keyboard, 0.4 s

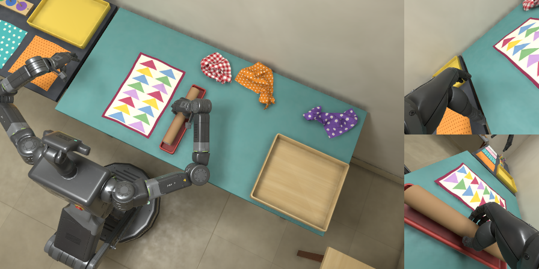R -91 1565 560, 0 100 0, -90 0 43, 43, tips 15 17 124, 21 75 126, 4 76 126, -12 75 122, -28 72 109. L -617 1432 738, 0 100 0, -43 0 -90, 96, tips 15 12 123, 21 -106 124, 4 -106 125, -13 -107 122, -28 -104 102. Base. Camera 1626, 1 96 28, 100 -1 0

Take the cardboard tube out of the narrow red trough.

R> r20 x16 thumb 0 2 -1 index 0 -2 0 middle 0 -1 -1 little 0 -1 0
